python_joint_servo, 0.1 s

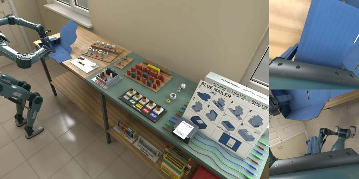R joints 52 82 -72 123 120 -49 22, 334 -196 887, 2 74 -67, -2 -67 -74, 0. L joints 82 16 -97 83 74 -77 67, 520 33 838, 18 0 -98, -3 -100 -1, 100. Torso joints 361. Base. Camera -190 -1788 1810, 56 49 -67, 67 -75 1
right.servo_j([0.908, 1.425, -1.262, 2.154, 2.086, -0.851, 0.387])
right.gripper.move(0.000)
left.servo_j([1.438, 0.284, -1.685, 1.442, 1.289, -1.341, 1.177])
left.gripper.move(0.100)
torso.move(0.361)
base.move(0.000, 0.000, 0.000)

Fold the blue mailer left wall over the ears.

right.servo_j([0.855, 1.335, -1.303, 2.116, 2.015, -0.785, 0.391])
left.servo_j([1.401, 0.270, -1.700, 1.406, 1.262, -1.309, 1.166])
